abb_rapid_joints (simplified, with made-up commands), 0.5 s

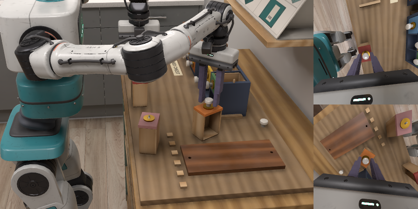R joints 105 37 -96 86 102 -94 -3, 512 -200 144, -1 0 -100, -79 62 1, 35. L joints 107 18 -89 114 -72 89 4, 324 17 145, 0 0 -100, 100 -4 0, 35. Torso joints 388. Base. Camera 225 -1178 724, 11 85 -51, 99 -12 2
T_ROB_R: MoveAbsJ [105.0,37.2,-95.9,86.0,102.1,-94.1,-3.3], v10, fine, tool0;
T_ROB_R: g_MoveTo 34.6;
T_ROB_L: MoveAbsJ [107.1,17.9,-88.8,114.0,-72.5,89.3,3.8], v10, fine, tool0;
T_ROB_L: g_MoveTo 34.6;
Set_torso [388.4];
Set_base [0.0,0.0,0.0];

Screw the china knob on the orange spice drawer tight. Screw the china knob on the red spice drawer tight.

T_ROB_R: MoveAbsJ [102.7,37.3,-92.5,86.1,99.9,-95.8,-69.5], v30, fine, tool0;
T_ROB_L: MoveAbsJ [114.3,17.6,-95.8,114.1,-68.1,82.5,68.1], v60, fine, tool0;
